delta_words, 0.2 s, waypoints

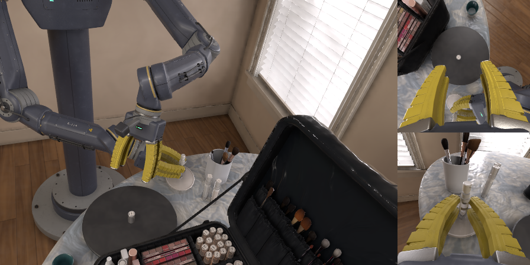R 60 712 739, 95 30 -6, -6 0 -100, 14. L -79 586 576, -13 93 -34, -92 1 38, 71. Camera 1505, 10 60 80, 99 -16 0

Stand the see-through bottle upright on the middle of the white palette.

R down 2 tipaway 0 close 14 L left 1 up 46 away 30 tipaway 1 close 1
